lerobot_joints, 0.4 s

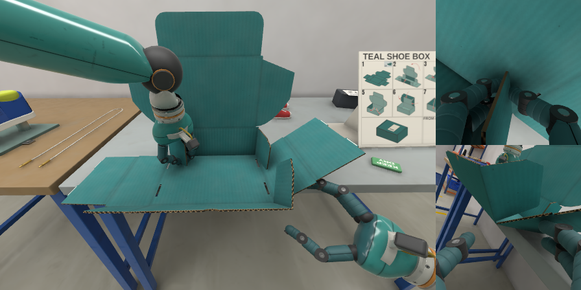R joints -2 23 -6 89 125 -51 -52, 402 -167 791, 59 81 3, 67 -51 54, 80, tips 0 -50 146, 12 45 147, -12 49 147. L joints 81 37 -85 82 65 -66 19, 548 101 799, 27 3 -96, -62 77 -15, 0, tips 0 7 143, 12 -8 144, -12 -6 145. Torso joints 482. Base. Head 0 32. Camera 196 0 1060, 85 0 -52, 0 -100 0
{"right_j1.pos": -1.8, "right_j2.pos": 22.8, "right_j3.pos": -5.6, "right_j4.pos": 88.6, "right_j5.pos": 125.5, "right_j6.pos": -51.4, "right_j7.pos": -51.8, "right_grip.pos": 63, "right_thumb_x.pos": 0.0, "right_thumb_y.pos": -50.4, "right_thumb_z.pos": 145.7, "right_index_x.pos": 11.5, "right_index_y.pos": 44.5, "right_index_z.pos": 146.5, "right_middle_x.pos": -11.5, "right_middle_y.pos": 48.8, "right_middle_z.pos": 146.5, "left_j1.pos": 80.5, "left_j2.pos": 36.9, "left_j3.pos": -85.2, "left_j4.pos": 81.7, "left_j5.pos": 65.5, "left_j6.pos": -66.4, "left_j7.pos": 18.8, "left_grip.pos": 0, "left_thumb_x.pos": 0.0, "left_thumb_y.pos": 7.3, "left_thumb_z.pos": 142.8, "left_index_x.pos": 11.5, "left_index_y.pos": -7.7, "left_index_z.pos": 143.9, "left_middle_x.pos": -11.5, "left_middle_y.pos": -6.4, "left_middle_z.pos": 145.3, "t1.pos": 482.0, "forward.pos": 0.0, "left.pos": 0.0, "turn_left.pos": 0.0, "pan.pos": 0.0, "tilt.pos": 31.6}

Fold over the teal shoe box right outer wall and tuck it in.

{"right_j1.pos": -2.7, "right_j2.pos": 31.9, "right_j3.pos": -13.3, "right_j4.pos": 106.3, "right_j5.pos": 114.0, "right_j6.pos": -35.2, "right_j7.pos": -30.9, "right_grip.pos": 67, "right_thumb_x.pos": 0.0, "right_thumb_y.pos": -48.7, "right_thumb_z.pos": 145.7, "right_index_x.pos": 11.5, "right_index_y.pos": 50.8, "right_index_z.pos": 146.6, "right_middle_x.pos": -11.5, "right_middle_y.pos": 48.6, "right_middle_z.pos": 146.6, "left_j1.pos": 79.7, "left_j2.pos": 35.9, "left_j3.pos": -86.0, "left_j4.pos": 80.3, "left_j5.pos": 64.9, "left_j6.pos": -65.6, "left_j7.pos": 18.4, "left_grip.pos": 0, "left_thumb_x.pos": 0.0, "left_thumb_y.pos": -3.7, "left_thumb_z.pos": 138.2, "left_index_x.pos": 11.5, "left_index_y.pos": 2.6, "left_index_z.pos": 141.6, "left_middle_x.pos": -11.5, "left_middle_y.pos": 3.6, "left_middle_z.pos": 141.0, "t1.pos": 480.7, "forward.pos": 0.0, "left.pos": 0.0, "turn_left.pos": 0.0, "pan.pos": 0.0, "tilt.pos": 31.6}
